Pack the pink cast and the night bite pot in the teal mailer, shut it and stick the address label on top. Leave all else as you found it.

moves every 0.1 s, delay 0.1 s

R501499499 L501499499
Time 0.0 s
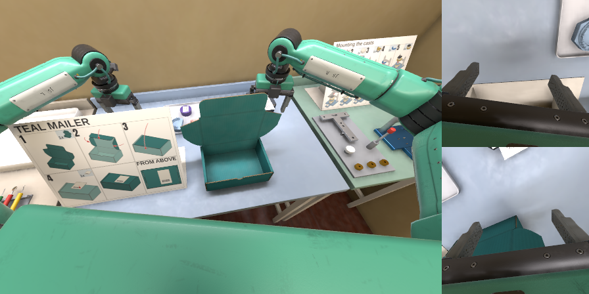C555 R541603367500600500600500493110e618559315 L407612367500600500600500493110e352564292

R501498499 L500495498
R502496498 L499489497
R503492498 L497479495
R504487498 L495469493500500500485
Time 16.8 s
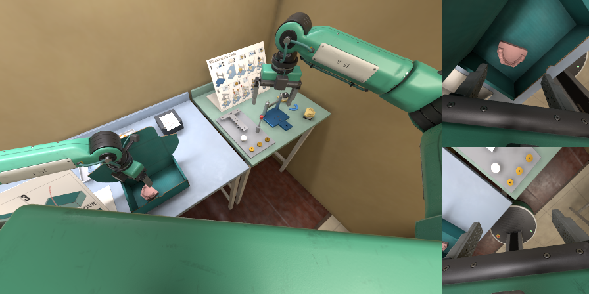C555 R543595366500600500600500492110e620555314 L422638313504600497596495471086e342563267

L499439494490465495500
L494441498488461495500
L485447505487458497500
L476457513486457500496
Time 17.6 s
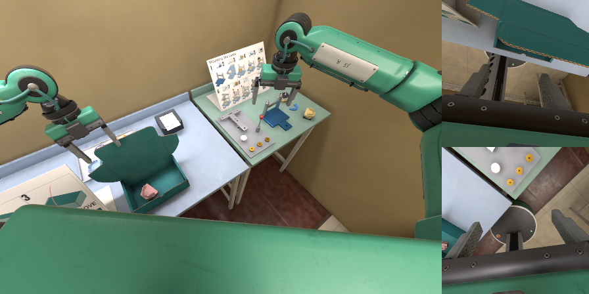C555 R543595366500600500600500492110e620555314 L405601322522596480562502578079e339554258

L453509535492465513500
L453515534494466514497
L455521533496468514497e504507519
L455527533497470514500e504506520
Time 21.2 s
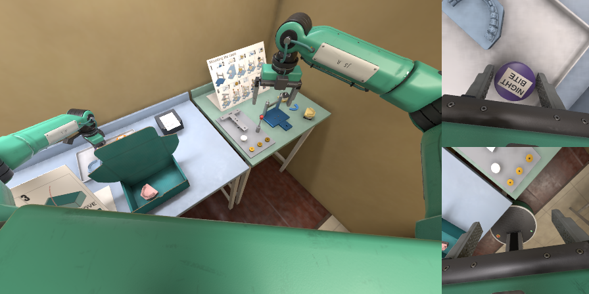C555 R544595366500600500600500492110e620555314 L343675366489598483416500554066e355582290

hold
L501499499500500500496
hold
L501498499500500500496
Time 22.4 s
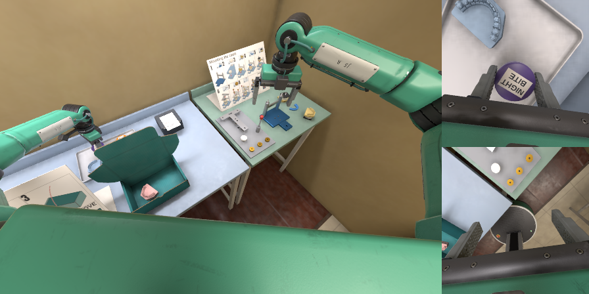C555 R544595366500600500600500492110e620555314 L343664366489598483417501556057e352577287

L516442490500520493500
L524442486499526491500
L530446482499528490500
L536449480500530489500
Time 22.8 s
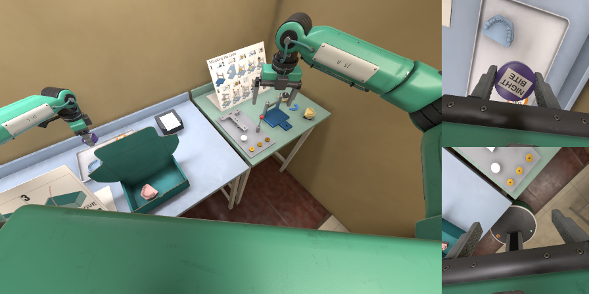C555 R544595366500600500600500492110e620555314 L352640361495599486442509581057e346567278

L539452477500531488500
L541454476500532488500
L543456475501532488500
L546457474503533488500
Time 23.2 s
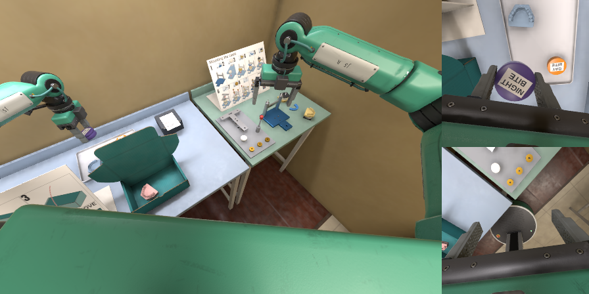C555 R544595366500600500600500492110e620555314 L369621351504599487486513598057e342560269

L547459474504535488500
L548462473504536489500
L549464473505536489500
L551466473508538490500
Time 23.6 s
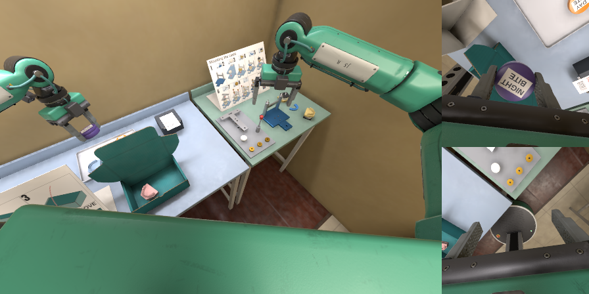C555 R543595366500600500600500492110e620555314 L391603339514598490545503589057e340556263

L553471473510539491500
L555479474511542493500
L556488475513543495500
L556504479514544497500e503503517
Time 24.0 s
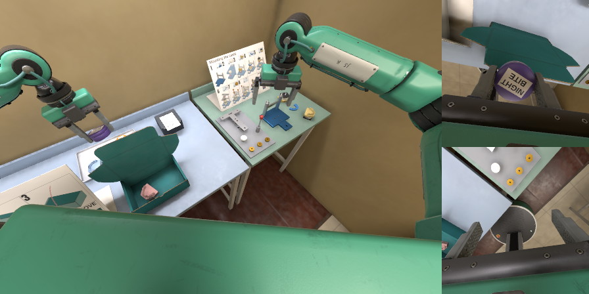C555 R543595366500600500600500492110e620555314 L413597329518598498588485546057e340555263

L552521484515542500500
L546537489515539502500
L537547493513534504500
L529554497511529505500
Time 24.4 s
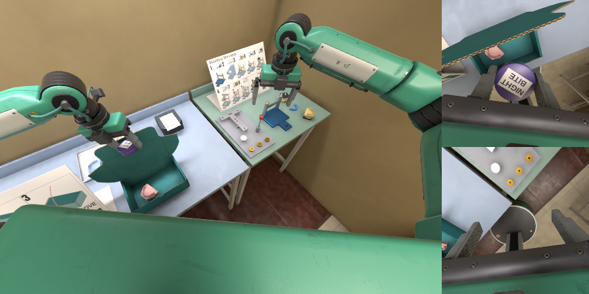C555 R543595366500600500600500492110e620555314 L431614325514599508599486490057e343561272

L523557500510526505500
L518558501509523505500
L514559500507520504500e511525516
L510554500506516503500e509520512
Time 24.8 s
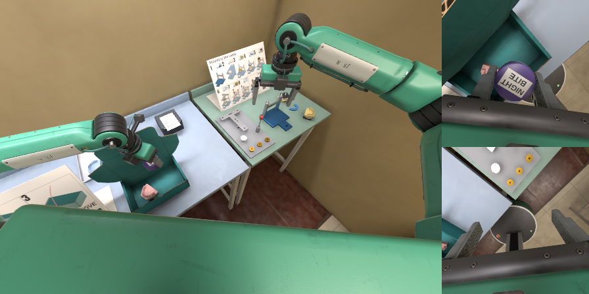C555 R543595366500600500600500492110e620555314 L438639326512598515590496457057e347572280

L506544500505513503500
L503531500503509502500
L501520499501506501500
L500509499
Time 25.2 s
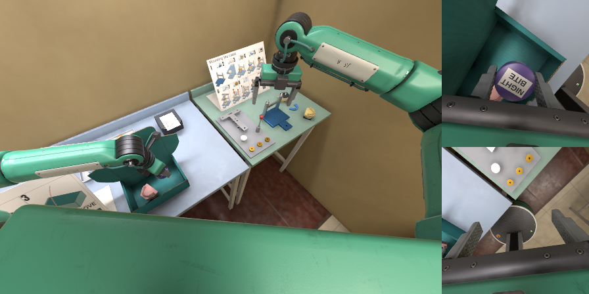C555 R543595366500600500600500492110e620555314 L439652326511598517584500446057e349577282

hold
hold
hold
L500504500
L500512501
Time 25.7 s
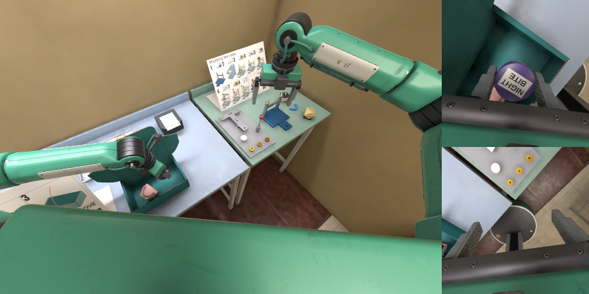C555 R543595366500600500600500492110e620555314 L439653327511598517585500447057e349578282

L500524500
L501533499
L501538499
L500537499
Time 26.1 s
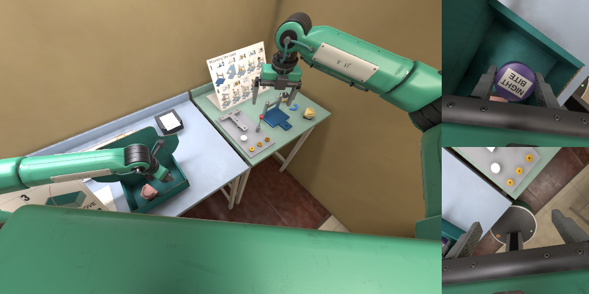C555 R543595366500600500600500492110e620555314 L439666327511598517584500447057e352583283

L500528499501499500500
L500517498
L501507498
L500501499500500500515
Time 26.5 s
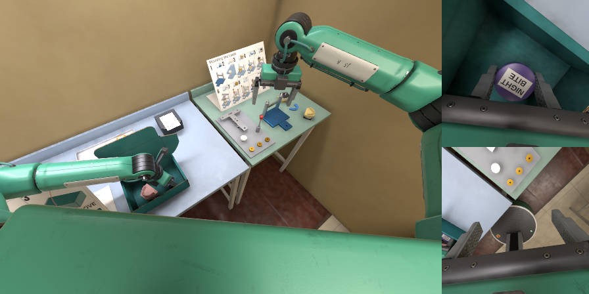C555 R543595366500600500600500492110e620555314 L439675327511598518585500447057e353587283

hold
hold
hold
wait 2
R500498499 L501493499
